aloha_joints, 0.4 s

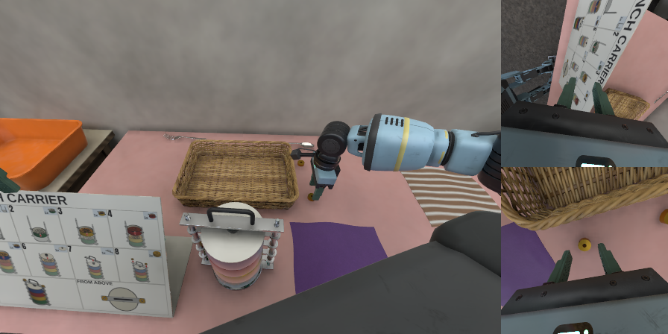R joints 98 60 -95 100 81 -75 -26, 476 -350 853, 0 1 -100, 92 -38 0, 50. L joints 148 54 -111 109 -67 92 -52, 440 279 1131, 0 0 -100, 97 -25 0, 32. Torso joints 453. Base. Head -18 46. Camera 162 -25 1370, 66 -22 -72, -31 -95 0
[2.583, 0.937, -1.938, 1.905, -1.163, 1.614, -0.912, 0.29, 1.711, 1.046, -1.665, 1.745, 1.411, -1.305, -0.455, 0.45, 0.453, 0.000, 0.000, 0.000, -0.316, 0.800]

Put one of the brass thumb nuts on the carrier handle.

[2.584, 0.937, -1.938, 1.905, -1.163, 1.614, -0.912, 0.29, 1.681, 1.033, -1.670, 1.722, 1.392, -1.274, -0.459, 0.45, 0.453, 0.000, 0.000, 0.000, -0.316, 0.800]
